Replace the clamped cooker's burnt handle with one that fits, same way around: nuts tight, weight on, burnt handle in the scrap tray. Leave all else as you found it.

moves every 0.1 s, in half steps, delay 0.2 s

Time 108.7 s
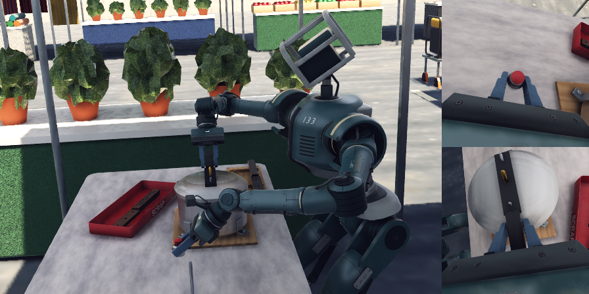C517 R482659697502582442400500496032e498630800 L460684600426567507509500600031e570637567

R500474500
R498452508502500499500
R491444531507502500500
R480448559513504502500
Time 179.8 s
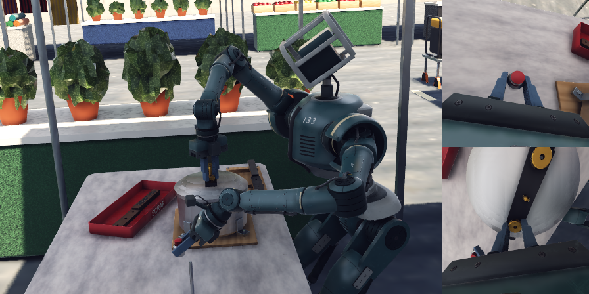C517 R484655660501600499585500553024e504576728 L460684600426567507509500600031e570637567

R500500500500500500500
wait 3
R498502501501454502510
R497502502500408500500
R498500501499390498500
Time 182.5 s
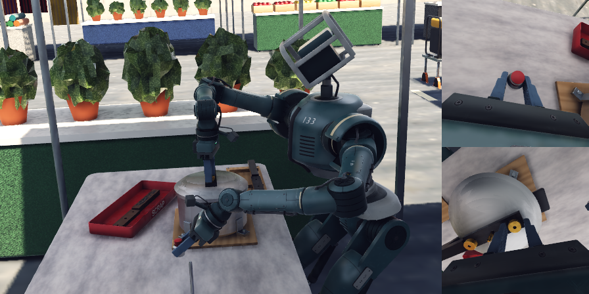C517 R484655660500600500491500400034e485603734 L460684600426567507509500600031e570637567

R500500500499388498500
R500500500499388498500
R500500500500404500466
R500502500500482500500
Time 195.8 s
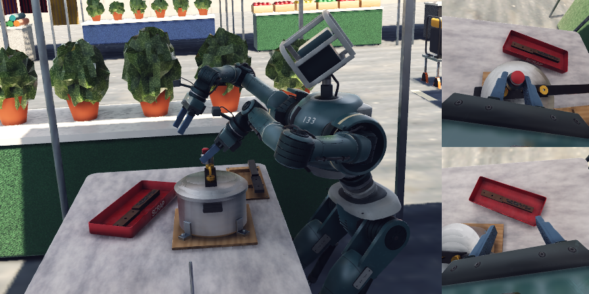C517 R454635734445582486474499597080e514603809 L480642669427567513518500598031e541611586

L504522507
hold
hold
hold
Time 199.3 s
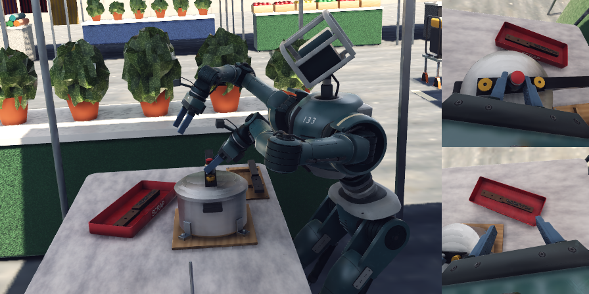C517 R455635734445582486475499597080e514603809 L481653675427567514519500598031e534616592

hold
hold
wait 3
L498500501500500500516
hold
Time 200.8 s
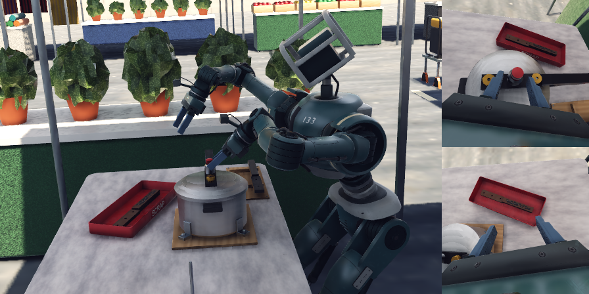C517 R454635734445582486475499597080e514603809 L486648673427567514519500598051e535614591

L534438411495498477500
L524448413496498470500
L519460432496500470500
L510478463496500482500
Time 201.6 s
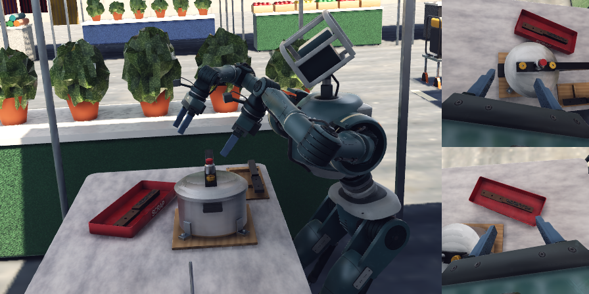C517 R454635734445582486475499597080e514603809 L497630651444582511519500598080e554607577

hold
hold
hold
hold
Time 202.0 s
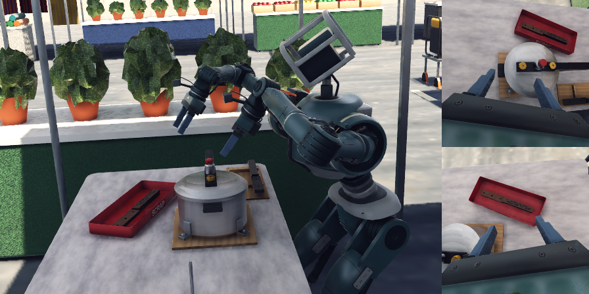C517 R454635734445582486475499597080e514603809 L497630651444582511519500598080e554607577

hold
hold
hold
hold
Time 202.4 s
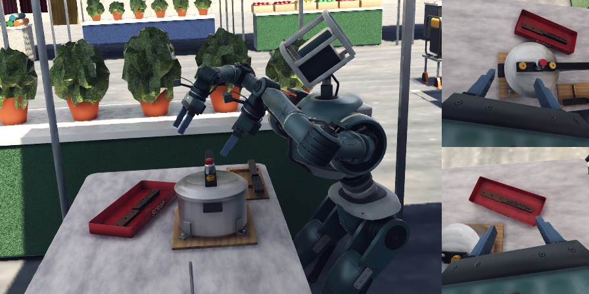C517 R454635734445582486475499597080e514603809 L497630651444582511519500598080e554607577

done
